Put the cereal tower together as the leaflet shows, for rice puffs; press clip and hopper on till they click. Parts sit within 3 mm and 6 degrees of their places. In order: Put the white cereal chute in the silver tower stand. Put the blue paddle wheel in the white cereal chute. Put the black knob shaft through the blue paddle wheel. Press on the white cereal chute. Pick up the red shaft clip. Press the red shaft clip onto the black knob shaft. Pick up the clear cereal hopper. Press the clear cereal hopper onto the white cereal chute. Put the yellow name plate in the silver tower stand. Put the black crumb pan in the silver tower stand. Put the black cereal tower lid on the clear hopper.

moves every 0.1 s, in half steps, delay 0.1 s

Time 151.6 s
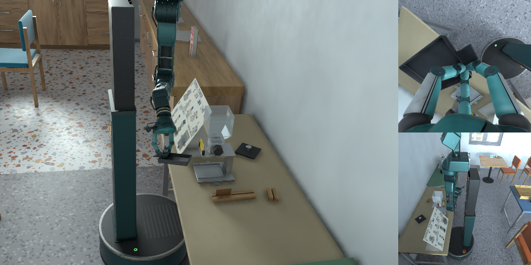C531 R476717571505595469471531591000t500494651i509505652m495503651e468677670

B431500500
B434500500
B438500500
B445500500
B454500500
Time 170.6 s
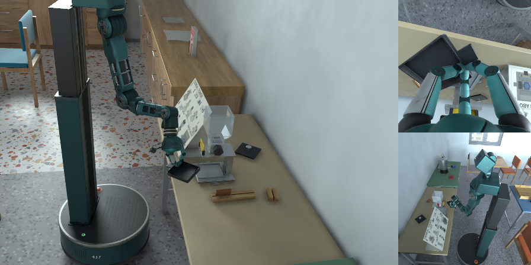C531 R494753606523597507504491600000t500494651i509505652m495503651e428700658

R527530542478426515500
R521528538480432514500
R516526533481442512500
R513518524485458509500
R509512515490474506500
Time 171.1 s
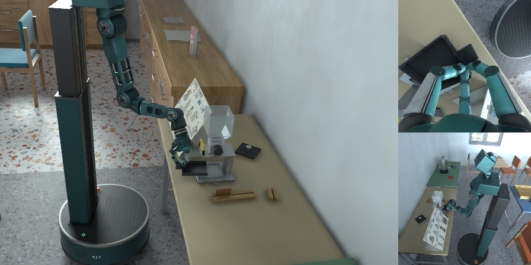C531 R500760616506600497444506583000t500494651i509505652m495503651e428700662

hold
R500502502500496500500
hold
hold
hold
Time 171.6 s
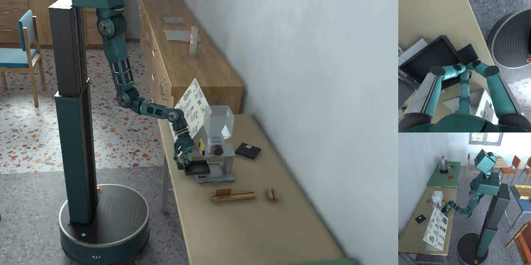C531 R501762618504600494434507575000t500494651i509505652m495503651e427700663

hold
R506500501
R514502503
R521504505
R524504504500498498500
R516506504
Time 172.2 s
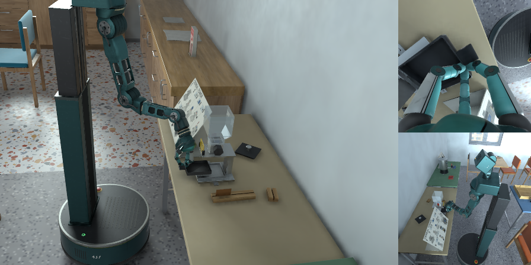C531 R503762619504600494434507575000t500494651i509505652m495503651e429700662

R506508501
R501510502
R500510502
R499506504
R499502506
